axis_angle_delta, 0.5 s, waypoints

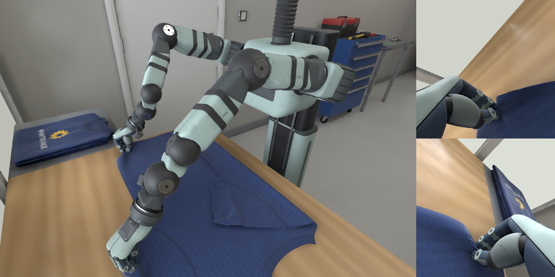R 579 -233 14, 4 -3 -100, 78 -62 5, 0, tips 12 28 105, 18 41 105, 4 40 106, -10 38 102. L 696 221 37, 0 1 -100, -98 -17 -1, 0, tips 13 -31 105, 18 -42 105, 4 -39 106, -11 -38 102. Base. Camera 712 550 517, -47 -71 -52, -83 55 0

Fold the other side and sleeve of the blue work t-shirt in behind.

right position: 0.0 -0.2 0.9; rotation: 0.53 0.85 0.00 3.0; thumb: 0.6 3.6 -1.9; index: -0.2 -1.8 -1.0; middle: 0.0 -1.2 -0.7; ring: 0.0 0.1 0.0
left position: 0.1 -0.1 0.2; rotation: 0.66 0.74 -0.08 0.1; thumb: 0.4 -3.5 -2.0; index: -0.3 2.0 -1.1; middle: 0.1 1.1 -0.7
base: 0.0 0.0 0.0
